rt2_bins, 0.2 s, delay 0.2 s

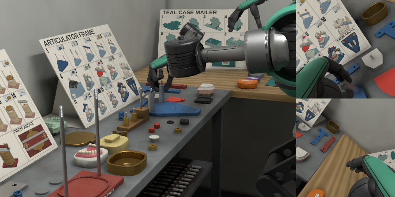R 327 -498 231, 0 0 -100, 100 0 0, 96, tips 15 -12 123, 21 106 124, 4 106 125, -13 107 122, -28 104 102. L 539 -139 66, 2 -1 -100, -100 -4 -2, 12, tips 15 -33 124, 24 -60 125, 7 -61 125, -10 -43 56, -22 -42 51. Base. Camera -33 1378 479, 37 -89 -27, -93 -38 -1

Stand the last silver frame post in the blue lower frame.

0 128 128 128 128 128 128 0 128 128 128 128 128 128 128 128 128 128 128 128 128 128 128 127 128 128 128 128 128 255 128 126 127 128 129 128 128 129 128 128 128 128 128 128 128 128 128 128
